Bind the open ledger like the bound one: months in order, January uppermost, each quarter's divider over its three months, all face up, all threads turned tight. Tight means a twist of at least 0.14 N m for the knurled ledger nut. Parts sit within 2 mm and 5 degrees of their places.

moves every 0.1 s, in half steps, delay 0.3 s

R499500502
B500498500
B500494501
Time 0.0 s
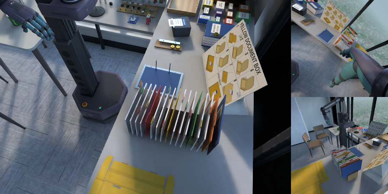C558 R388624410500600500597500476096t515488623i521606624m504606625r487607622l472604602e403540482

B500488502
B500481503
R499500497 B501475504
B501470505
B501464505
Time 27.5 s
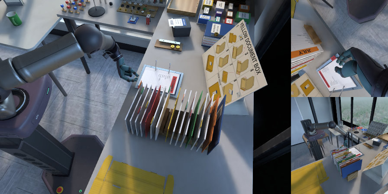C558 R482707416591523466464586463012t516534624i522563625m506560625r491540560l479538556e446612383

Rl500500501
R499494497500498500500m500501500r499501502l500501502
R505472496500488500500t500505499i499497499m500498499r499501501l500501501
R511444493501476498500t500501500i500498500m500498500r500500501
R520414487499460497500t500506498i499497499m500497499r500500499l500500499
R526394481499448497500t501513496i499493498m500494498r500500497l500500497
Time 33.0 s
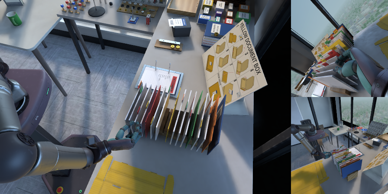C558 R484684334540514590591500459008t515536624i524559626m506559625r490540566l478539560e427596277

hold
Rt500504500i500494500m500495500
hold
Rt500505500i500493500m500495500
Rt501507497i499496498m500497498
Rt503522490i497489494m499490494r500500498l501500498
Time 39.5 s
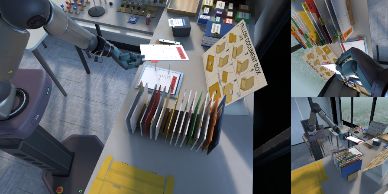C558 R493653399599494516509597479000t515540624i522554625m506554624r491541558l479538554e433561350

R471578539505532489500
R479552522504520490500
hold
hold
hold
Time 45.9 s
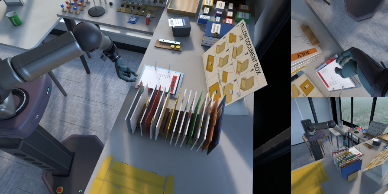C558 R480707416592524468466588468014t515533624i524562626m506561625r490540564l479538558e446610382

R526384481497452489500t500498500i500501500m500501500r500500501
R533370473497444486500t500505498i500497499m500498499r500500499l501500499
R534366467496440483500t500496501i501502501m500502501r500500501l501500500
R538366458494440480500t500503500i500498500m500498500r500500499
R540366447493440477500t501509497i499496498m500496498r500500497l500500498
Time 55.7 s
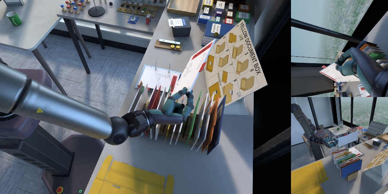C558 R527618331554480582580544458000t515541623i521555626m507554624r491541558l480538554e416556302

R462524587539516529500
R461528589539518529500
R460530591539520529500
R458536594538520530500
R456540597536522529500
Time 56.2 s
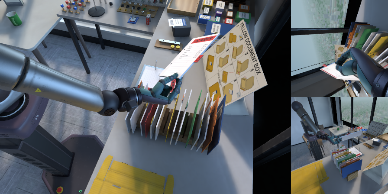C558 R521622348567470568565569466000t515541624i521555626m507554624r491541558l480538554e415552309

R454546601535524531500
R452550604533526530500
R451556606530528531500e530504584
R449562609529530530500
R446570610527532529500
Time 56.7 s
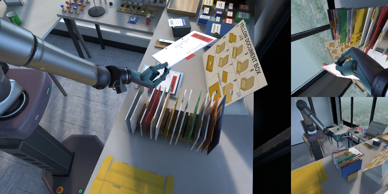C558 R514630366582471549544587478000t515541624i521554625m507554624r491541558l480538554e417549320

R442576612524534526500
R440582611520536524500
R440586609515540521500
R439594603510542518500
R437600598508542514500
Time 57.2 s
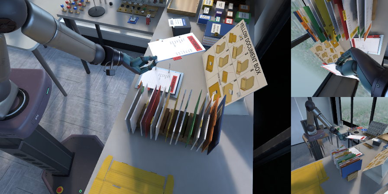C558 R505643388595481525523597489000t515540624i521554625m507554624r491541558l480538554e425552337

R436606588504544509500
R439608575501544503500
R444600560498540499500
R452584543497532498500
R468556525497520498500
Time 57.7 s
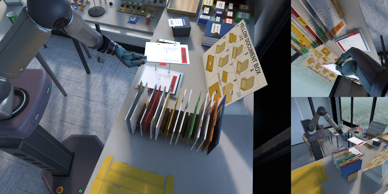C558 R494664408599491496509599491000t515540624i521554625m507554624r491541558l480538554e438568360

R482528510
R492508502499504497500
R497500498
hold
hold
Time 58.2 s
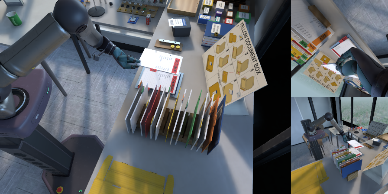C558 R487677415597490479508599487000t515540624i521554625m507554624r491541558l480538554e441586378

R498498499
hold
R499498497
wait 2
R500516493500502500500
R502534489499502502500
R502546489
R501544491
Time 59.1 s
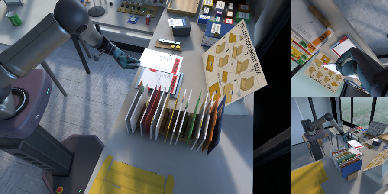C558 R487677415597489478508599487000t515540624i521554625m507554624r491541558l480538554e441587378

R499530494500500500500
hold
hold
hold
hold
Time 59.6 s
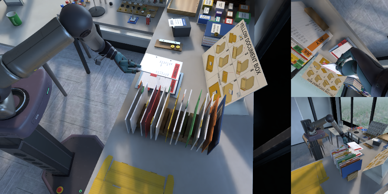C558 R488684413597490478507599486000t515540624i521554625m507554624r491541558l480538554e443592380

R497500498
R496504500498500499500
R496508500
R497512498
R498514496
R498516496501500498500
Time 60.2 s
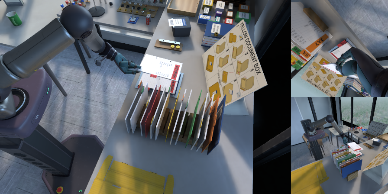C558 R488686413597491477506599486000t515540624i521554625m507554624r491541558l480538554e443593380

R498518499
R498520499
R498528499
R498538499
R497548498
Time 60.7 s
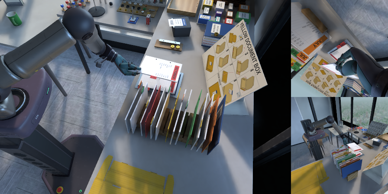C558 R488689413597490477507599486000t515540624i521554625m507554624r491541558l480538554e443596381

R497554498500500500500e499544521
R497550498497502505500
R497544498493502515500
R497534498490504527500
R497524498488506535500
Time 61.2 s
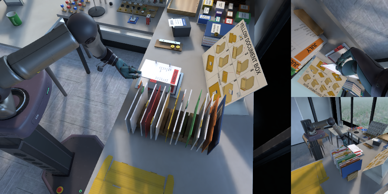C558 R488698413597490477507599486000t515540624i521554625m507554624r491541558l480538554e444602383

R498518499485508540500
R497516501483510543500
R497514501482508541500
R497512501485508535500
R496506500490506524500
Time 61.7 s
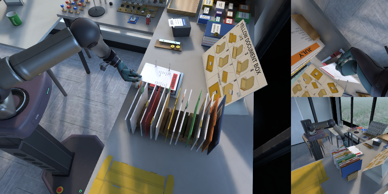C558 R487705413597506474489597479000t516540624i521555626m506553623r491541558l480538554e446606382

R497502498
hold
hold
hold
R497498498
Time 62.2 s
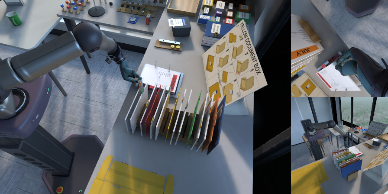C558 R487708413592524468467590471000t517541624i521556626m506552624r491541558l480538554e447609380

Rt502527486i499483493m499489493l499500500
Rt501510496i500494498m500496498l499500500
R494496499t500499500i500501500m500501500l501500500
R488492500t500497500i499503500m499503500l501500500
R479490503t500496500i499505500m500505500
R463490510t499494500i501504499m500506500r500499504l500500503
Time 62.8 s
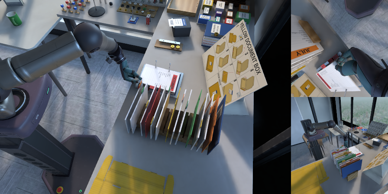C558 R487709413592524468466590471000t518541624i521557626m508553624r491541558l479538554e447609380

R454494514t498495501m499505501
R462496512i503501499
Ri502499500r499501504l500500501
R490498501500500500500t499500500l500500501
Rr500501503
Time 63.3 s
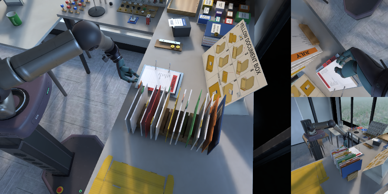C558 R483708415592524468466590471012t517534624i521562626m507560624r491540561l479538556e446608382

Rr500500502l500501501
hold
R499492497500498500500t500501500i500499500l500501502
R505470496500488500500t500507498i500497499m500498499l500501501
R514442492498476499500t500502500i500497500m500497501
R523410486499462497500t500507498i500496499m500498499r500500499
R527388479498450496500t501513496i499493498m500495498r500500497l501500497
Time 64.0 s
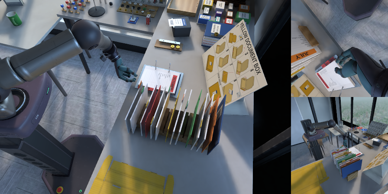C558 R480707416592524468466589471013t515533625i523561626m506561625r490540566l479539559e446608383

R530374471495442492500t500498500i500501500m501500500r500500501l501500500
R531370465495438490500t500493502i501503501
R532370456494436487500r500500502
R533372447493438481500
R531372435492438479500
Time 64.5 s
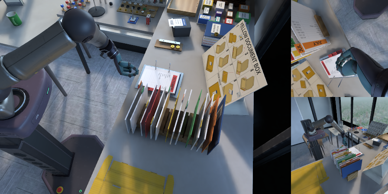C558 R484693415597523489474590464000t516544622i523555624m506556623r490540564l479539558e445590373

R528376421490440475500m499500500
R524382404489442472500
R521390391487444468500
R517406374484448464500
R514420360482450461500
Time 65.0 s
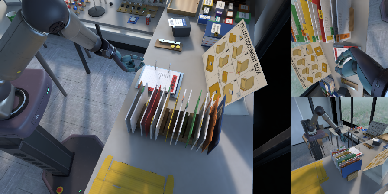C558 R492664405593511534506589454008t515535624i524558625m507558625r490540566l479539559e436564352

R507440349479452459500
R501458343477454457500
R493480340472458457500
R490496341469462455500
R486512343467466454500
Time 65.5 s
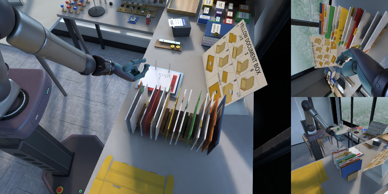C558 R496646384578497563540579453008t515535624i524558625m506558625r490540566l479539559e421551326

R484526347463468454500
R482542355460472454500
R481554364456476457500
R481570378454480460500
R482584388453482462500
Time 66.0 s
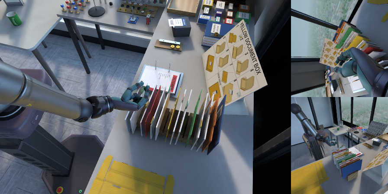C558 R494644350555493583575549455008t515535624i524558625m506558625r490540566l479539559e416557300

R486602409459486468500
R489616430465490473500
R498620461476494483500
R502612489485498491500
R507590511
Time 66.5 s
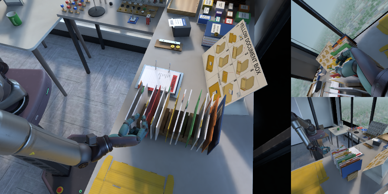C558 R491659325542507591590512457008t515535624i524558625m506558625r490540566l479539559e418572284

R506564520497500498500
R504536517
hold
R500504504
hold
